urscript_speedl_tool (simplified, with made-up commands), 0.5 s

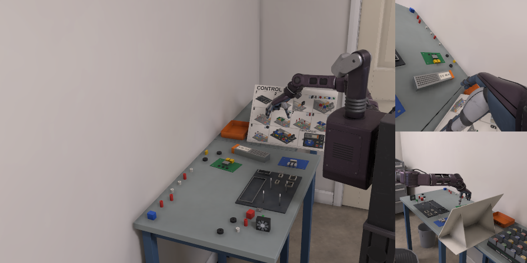R 343 809 1935, 0 100 1, -98 0 19, 81, tips 13 -11 103, 20 89 104, 5 89 105, -8 34 56, -18 33 51. Base. Camera 992, -2 41 91, 100 5 0

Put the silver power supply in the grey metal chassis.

speedl(in_tool([-0.007, -0.002, 0.003, 0.00, 0.00, 0.00]), a=5)
rq_move(0)
set_thumb([0.000, 0.000, 0.000])
set_index([0.000, 0.000, 0.000])
set_middle([0.000, 0.000, 0.000])
set_ring([0.000, 0.000, 0.000])
set_little([0.000, 0.000, 0.000])
set_base([0.037, -0.172, 0.377])
